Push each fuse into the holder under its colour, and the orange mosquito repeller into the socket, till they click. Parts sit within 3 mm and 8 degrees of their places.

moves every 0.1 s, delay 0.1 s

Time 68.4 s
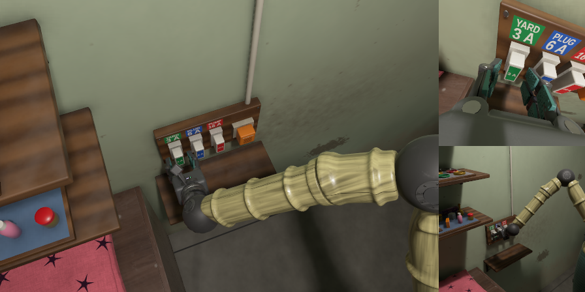C564 R473738351471556578594500535050e580626301

R511487469e508484481
R512480466e513482478
R511479470
R508484478
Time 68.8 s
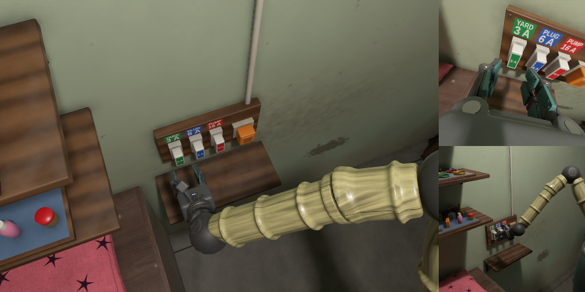C564 R478732338471556578594500535050e584620293

R504491488
R501496495
hold
hold
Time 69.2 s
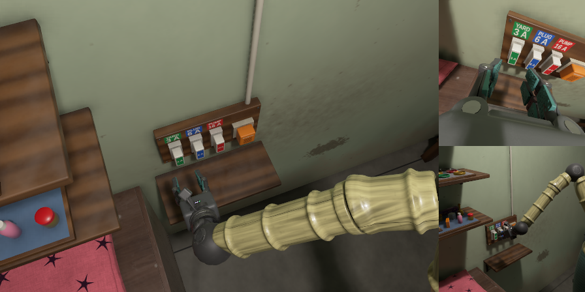C564 R480728333471556578594500535050e587617289

hold
hold
hold
hold
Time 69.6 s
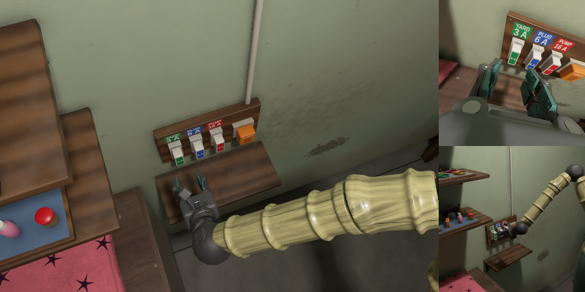C564 R480728334471556578594500535050e587617289

hold
hold
hold
hold
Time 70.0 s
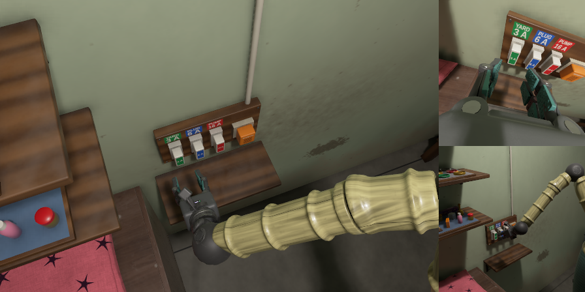C564 R480728334471556578594500535050e587617289

done
